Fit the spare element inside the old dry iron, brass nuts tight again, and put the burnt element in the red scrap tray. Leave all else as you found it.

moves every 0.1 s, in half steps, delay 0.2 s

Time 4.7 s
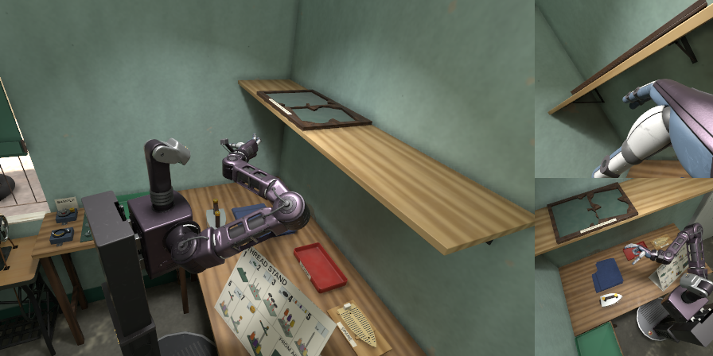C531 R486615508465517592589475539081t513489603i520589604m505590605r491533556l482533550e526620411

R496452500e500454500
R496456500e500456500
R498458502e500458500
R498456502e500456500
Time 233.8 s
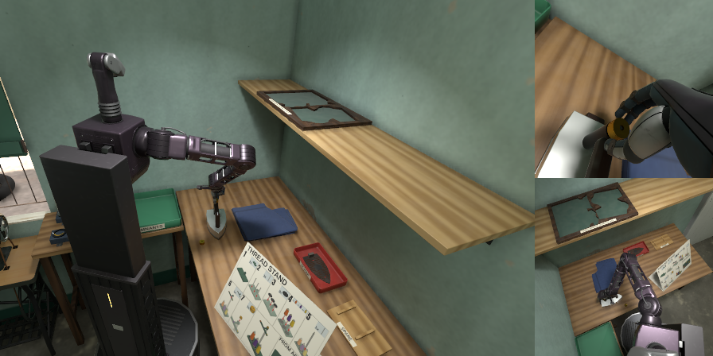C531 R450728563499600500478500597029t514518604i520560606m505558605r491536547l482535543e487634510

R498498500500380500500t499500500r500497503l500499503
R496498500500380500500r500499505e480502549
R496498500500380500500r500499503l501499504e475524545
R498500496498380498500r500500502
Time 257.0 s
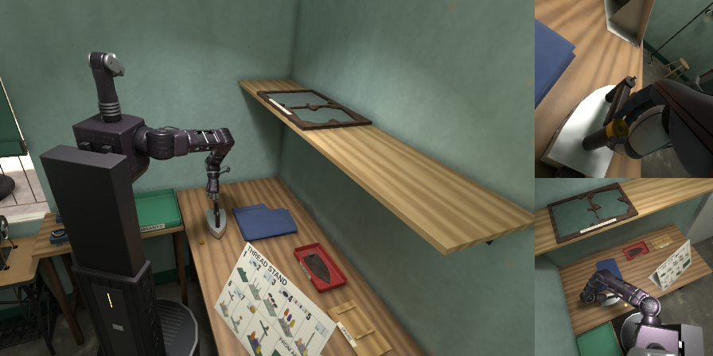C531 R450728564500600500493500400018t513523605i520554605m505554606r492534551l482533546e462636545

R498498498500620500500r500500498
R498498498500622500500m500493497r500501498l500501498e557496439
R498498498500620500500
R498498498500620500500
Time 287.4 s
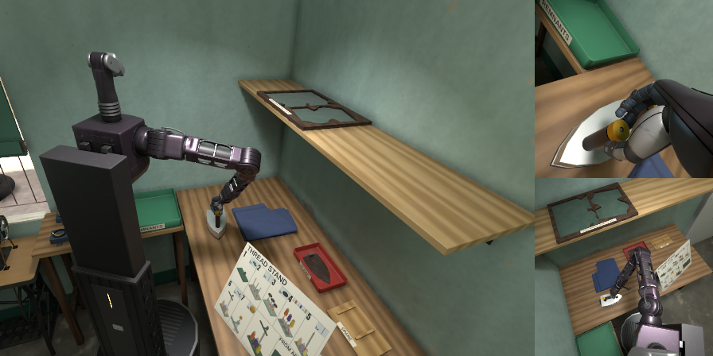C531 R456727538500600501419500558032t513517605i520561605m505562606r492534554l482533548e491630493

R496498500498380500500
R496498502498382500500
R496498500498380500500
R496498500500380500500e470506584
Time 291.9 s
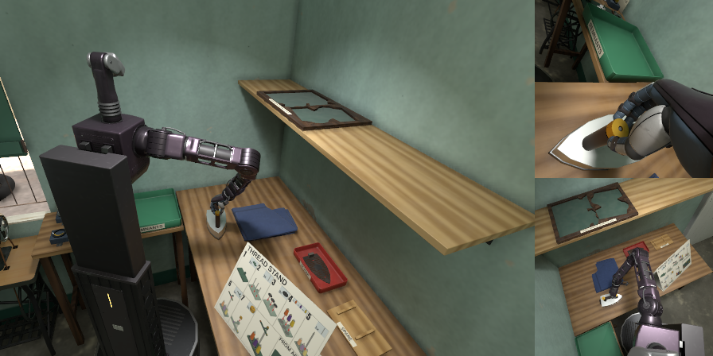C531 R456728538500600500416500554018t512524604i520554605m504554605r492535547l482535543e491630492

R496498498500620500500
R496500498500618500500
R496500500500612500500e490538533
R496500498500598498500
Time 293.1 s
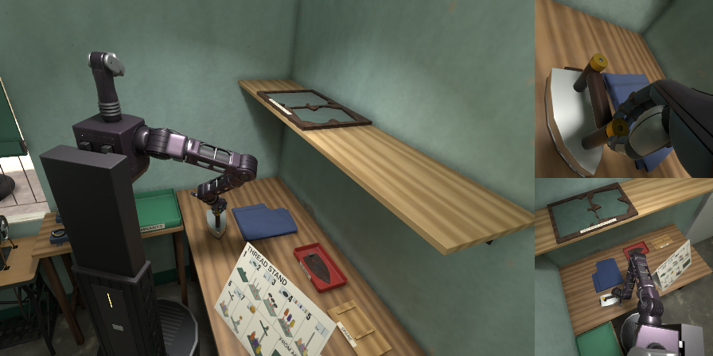C531 R456728538500600500552500585018t513524604i521554605m504554605r492535547l482535542e489639495

R498500498500440500500t500496500i500504500m500504500
R496500500500412500500t500495500i500506500m500507500r500500501l500500501
R498498500502394500500m501506500l500498504
R498498500500384500500r500499505l500499503e508466481
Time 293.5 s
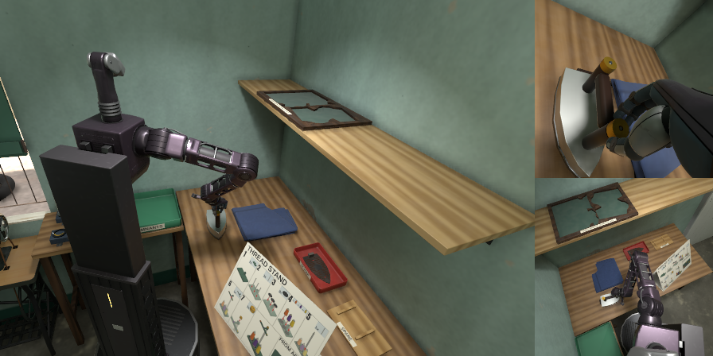C531 R456728538500600500525500597024t513521604i521557605m504557606r492535547l482535542e490634490

R500498500500380500500i499501500m501501500r500499504l501498505
R498498502500380502500l500500503
R500498500500378500500m500499500r500500502
R498498500498380500500l500500501
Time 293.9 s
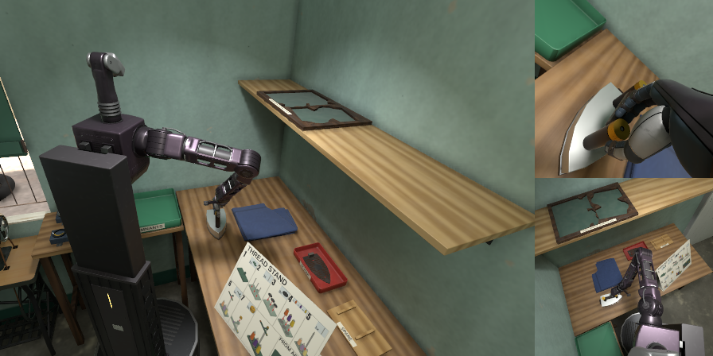C531 R456728538500600501449500586032t513518604i520561605m505562606r492534552l482533547e491629489

R498498500498380500500r500500502e492518551
R498498502498382500500r500500503l501499502
R498500500500380500500r500500502l500500501
R496498502500380500500l500500501
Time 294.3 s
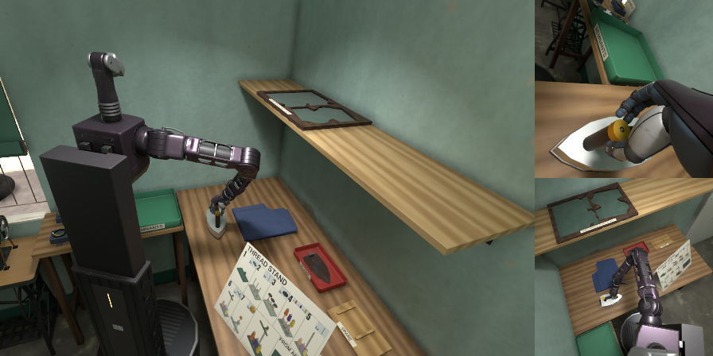C531 R456728537500600500402500521031t513517604i520561605m505561605r492534554l482533549e490632498

R496498502500382500500
R496498502498380498500e470508584
R496500500498380498500
R496500500500380498500
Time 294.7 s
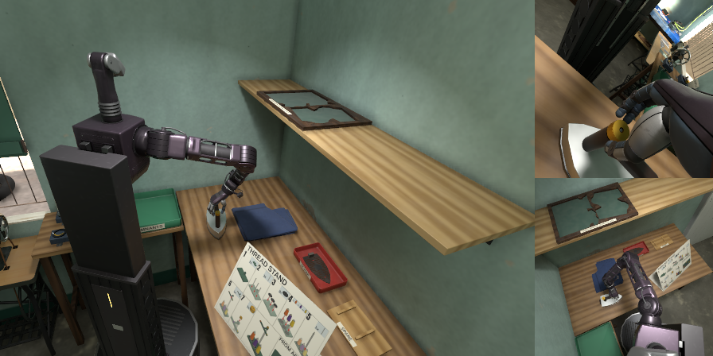C531 R456728538499600500418500443031t513517604i520561605m505561605r492534555l482533550e485635513

R496500500500382500500
R496498500500380500500e467496560
R496498500500382500500
R496498500500398498500
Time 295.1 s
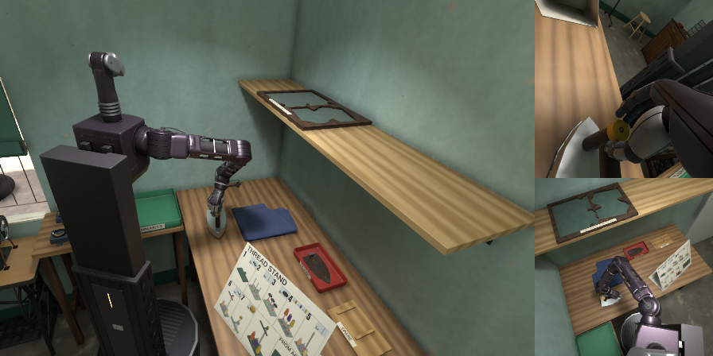C531 R456728538500600500486500401031t513517604i520561605m505561605r492534555l482533550e479635526

R496500500500416498500
R496500498500450500500
hold
R498498498
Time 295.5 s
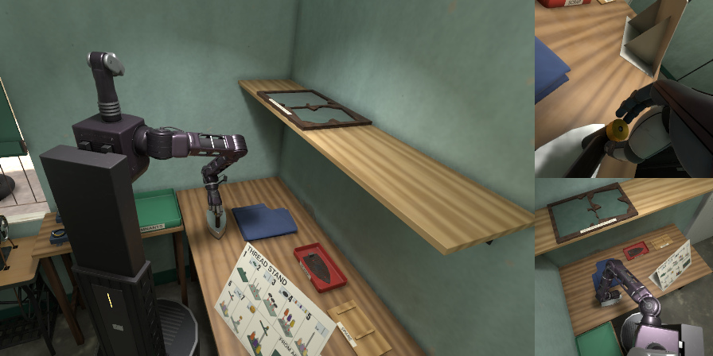C531 R456728538500600500550500413031t513517604i520561605m505561605r492534555l482533550e475634532

hold
hold
Rt500505500i500495500m500495500
hold
Rt500505500i500494500m500494500
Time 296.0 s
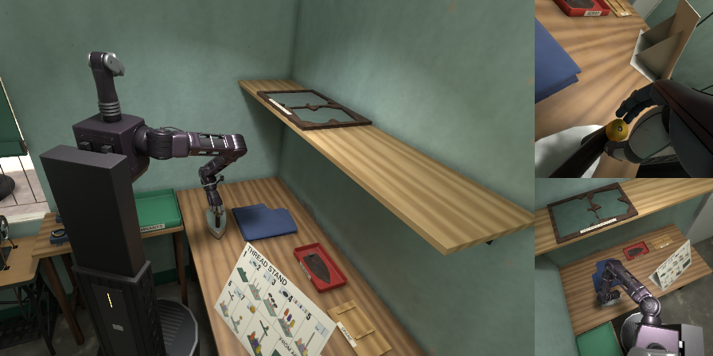C531 R456728538500600500553500415031t513517604i520561605m505561605r492534555l482533550e476634532

Rt500504500i500494500m500494500
Rt500504500i500494500m500494500
Rt500502499i500498499m500499499
Rt500507498i499497498m500497498r500500499l501500499
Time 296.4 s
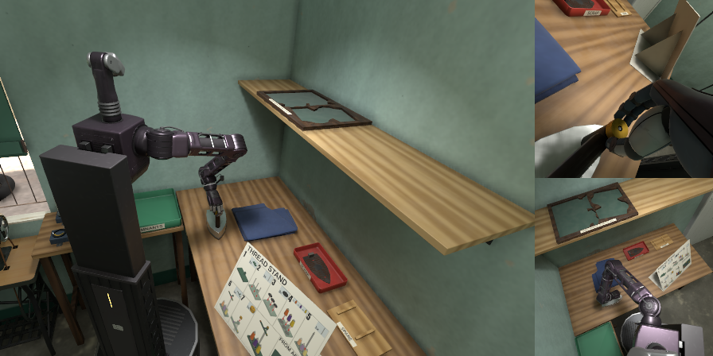C531 R456728538500600500553500415020t513522605i520554606m505554606r492534555l482533550e476634532

Rt501513496i499495498m500495497r500500497l501500498
R498500500500514500500t501514496i499494498m500494497
R498500500500540498500i499493498l500500498
R498500498500570498500m499493498r500500498l500500498
R498498498500598500500r499500498e521502469
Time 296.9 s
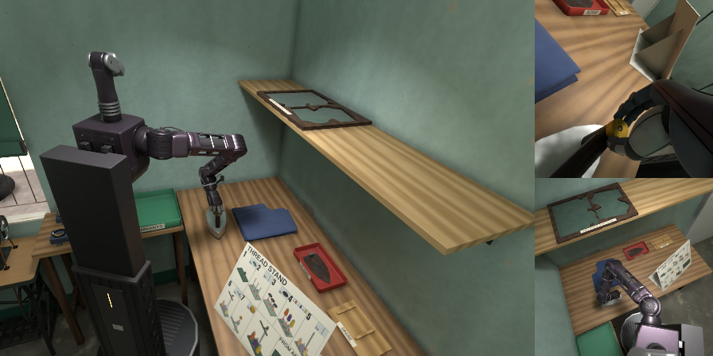C531 R456728538500600500547500412018t512524604i520554605m506554605r492534553l483533548e476635531

R498498498500614502500r499500498l500500498
R498500498500620500500
R498500498500620500500r500500498l500501498
R498498498500620500500
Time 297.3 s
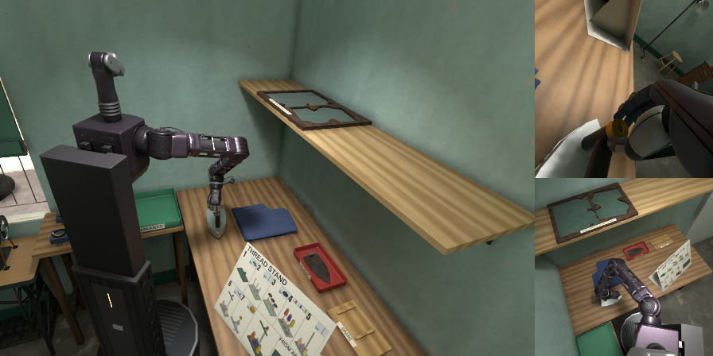C531 R456728538500600499482499402018t512523604i520554605m505553605r491534550l482533546e481635523

R498498498502620500500
R498500498502620500500t502513497r500501498l500501498
R498500498500620500500e527484422
R498500498500622500500
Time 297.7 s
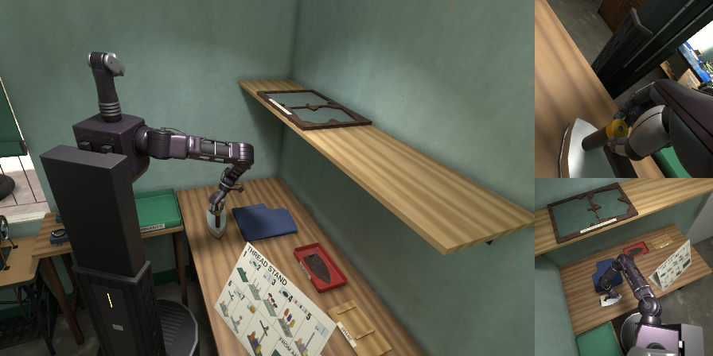C531 R456728538500600500416500446018t512523604i520554605m505553605r492534549l482534544e487635509

R496500498500620500500
R496500498502620500500r500501500
R496500498502620500500
R496500498502620500500
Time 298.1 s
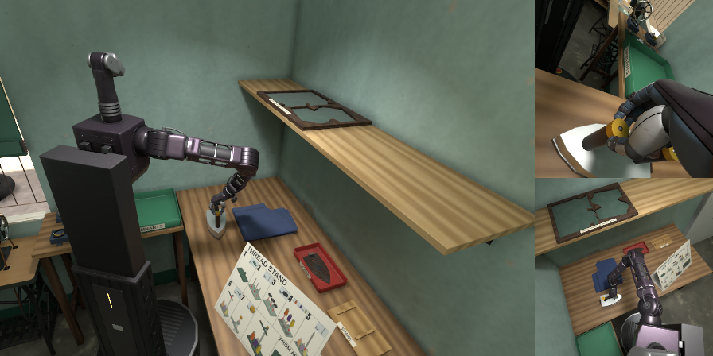C531 R456728538500600499404500526018t512523604i520554605m505553605r492535547l482535543e491632494

R496500498500620500500
R496498500500620500500e500502484
R496498498500620500500
R496500498500618500500
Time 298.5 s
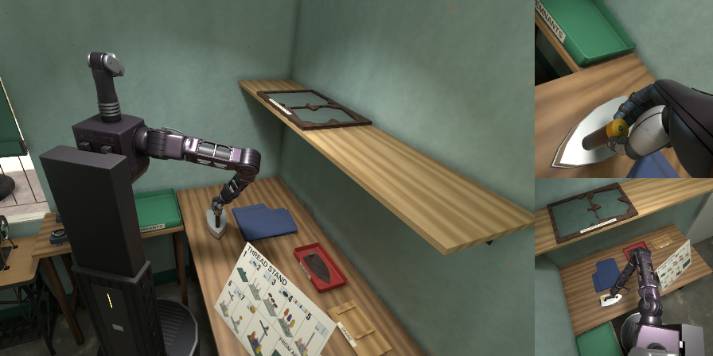C531 R456728538499600500454500589018t513523604i520554605m505553605r492536547l482535543e491630489

R496500498500610498500
R496500498500596498500
R496500498500570498500
hold
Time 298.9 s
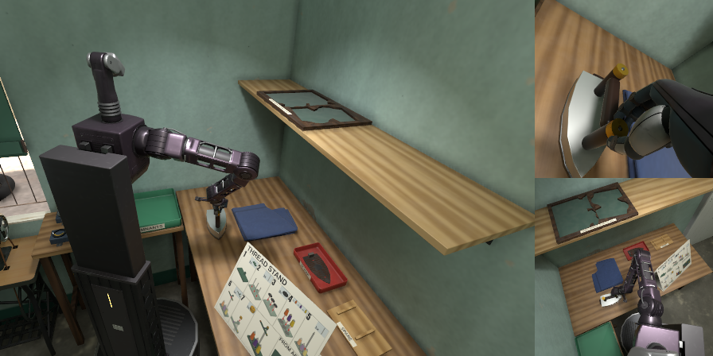C531 R456728538500600500531500595018t513524604i520554605m505553606r492536547l482535543e490637492

R496500498500510500500
hold
hold
R496500500500492500500t500509498i499494499m500495498
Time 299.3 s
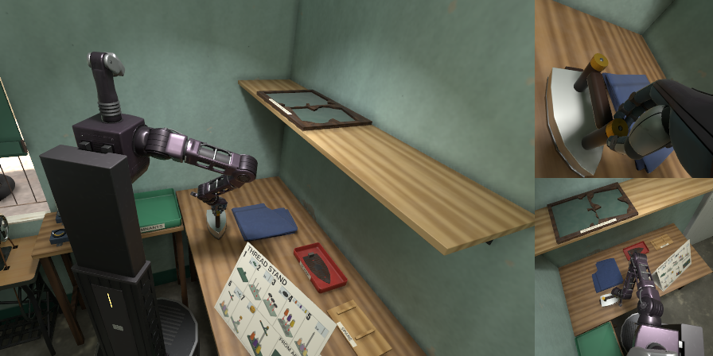C531 R456728538500600500552500585018t513524604i520555605m505554606r492536547l482535543e489639494

R496500500500484500500t500503499i500498499m500498499
R496500500500462500500t500499500i500501500m500501500
R496500500500440500500t500497500i500503500m500503500
R498500500502414500500t500495500i500505500m500505500e511462473
